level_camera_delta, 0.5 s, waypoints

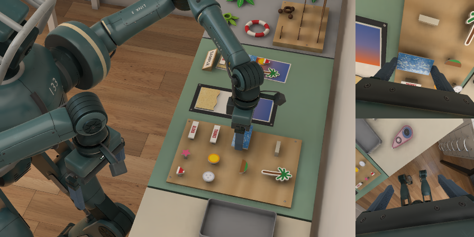R -172 976 708, 0 100 0, -60 0 -80, 110. L 153 1195 1027, 0 100 0, -26 0 -97, 82. Base. Camera 1234, -1 74 67, 100 2 0

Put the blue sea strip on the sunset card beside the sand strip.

R500500500 L484486588500500500497 B500500500
